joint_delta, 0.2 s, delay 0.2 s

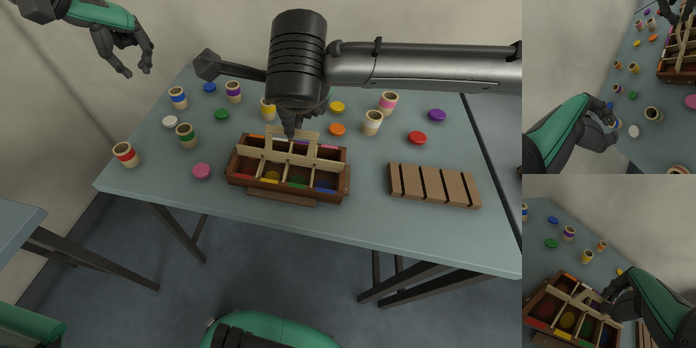R joints 103 18 -91 112 52 -93 95, 477 56 129, 6 0 -100, 100 -4 6, 1, tips 16 37 124, 24 52 126, 6 54 125, -10 42 56, -22 41 51. L joints 90 85 -66 106 94 -65 -18, 520 380 189, 10 14 -98, -82 58 1, 17, tips 15 -31 124, 24 -63 126, 6 -63 125, -10 -40 66, -22 -39 60. Torso joints 194. Base. Camera 158 20 430, 56 18 -81, 24 -97 -5

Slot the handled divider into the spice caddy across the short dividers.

R501483494484501492494499t500512496i498494498m500495498r500500500l501499500 L500500500499500500499500t500500500i500500500m500500500r500500500l500500500 B500500500
